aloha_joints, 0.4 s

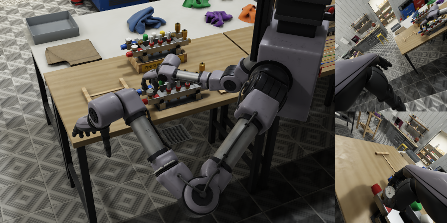R joints 28 6 58 -6 -47 18, 643 -354 108, 5 -1 -100, 96 -28 5, 30, tips 15 25 124, 23 70 125, 5 70 125, -12 43 56, -28 40 51. L joints 23 63 119 80 -86 -3, 480 400 458, 0 0 -100, -82 57 0, 96, tips 15 12 123, 26 -105 124, 5 -106 125, -16 -106 122, -40 -102 103. Torso joints 704. Base. Camera -68 1241 1335, 29 -74 -61, -93 -36 -1
[0.401, 1.094, 2.075, 1.399, -1.504, -0.059, 1.00, 0.015, 0.012, 0.123, 0.026, -0.105, 0.124, 0.005, -0.106, 0.125, -0.016, -0.106, 0.122, -0.040, -0.102, 0.103, 0.484, 0.098, 1.015, -0.112, -0.828, 0.319, 0.31, 0.015, 0.025, 0.124, 0.023, 0.070, 0.125, 0.005, 0.070, 0.125, -0.012, 0.043, 0.056, -0.028, 0.040, 0.051, 0.704, 0.000, 0.000, 0.000]

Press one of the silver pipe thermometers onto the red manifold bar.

[0.402, 1.093, 2.075, 1.399, -1.504, -0.059, 1.00, 0.015, 0.012, 0.123, 0.026, -0.105, 0.124, 0.005, -0.106, 0.125, -0.016, -0.106, 0.122, -0.040, -0.102, 0.103, 0.485, 0.098, 1.017, -0.097, -0.826, 0.307, 0.16, 0.017, 0.045, 0.118, 0.022, 0.059, 0.122, 0.005, 0.062, 0.123, -0.012, 0.043, 0.056, -0.027, 0.040, 0.051, 0.704, 0.000, 0.000, 0.000]
